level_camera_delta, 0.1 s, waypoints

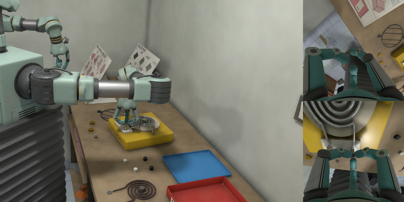R -65 659 1227, 0 100 0, -1 0 -100, 10, tips 0 -12 132, 10 6 132, -13 7 132. L -435 517 1554, 13 97 22, 95 -18 23, 10, tips 0 -1 147, 16 -9 108, -17 -9 108. Base. Camera 756, 3 40 92, 100 -8 0

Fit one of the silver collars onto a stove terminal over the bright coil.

R500504500500501501490t500504497i495498497m506496495 L500500500500500500501t500500500i500500501m500500500 B500500500
